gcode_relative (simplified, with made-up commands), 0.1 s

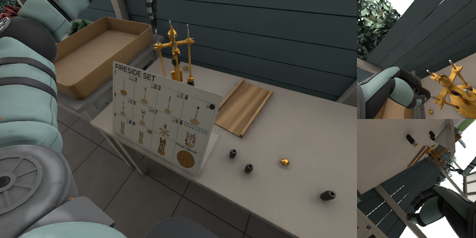R 461 -438 229, 97 -26 -2, 26 96 -5, 16, tips 13 25 105, 20 54 105, 6 53 105. L 618 455 378, -1 0 -100, -91 -42 1, 17, tips 13 -23 104, 18 -53 105, 4 -53 105. Base. Head 32 44. Camera 152 44 597, 48 38 -79, 52 -85 -9

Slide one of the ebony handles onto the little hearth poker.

T1 G91 G1 X0.0 Y0.0 Z0.0 A0.0 B0.0 C0.0 S15.7
T2 G91 G1 X0.5 Y-0.2 Z-2.2 A0.0 B0.0 C0.0 S1.8
